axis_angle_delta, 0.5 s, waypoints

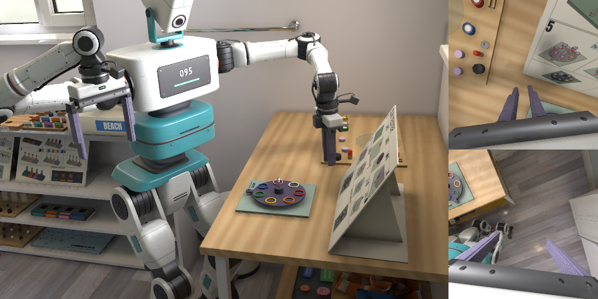R 262 -359 304, 0 0 -100, 0 -100 0, 128. L 466 302 78, 3 4 -100, 83 -56 0, 25. Base. Camera 1287 -889 748, -68 61 -40, 69 72 -7

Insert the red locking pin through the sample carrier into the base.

right position: 0.0 0.0 0.0; rotation: -0.99 0.17 0.01 0.1
left position: -3.4 16.9 -0.4; rotation: -0.80 0.58 -0.17 13.3
base: 0.0 0.0 0.0
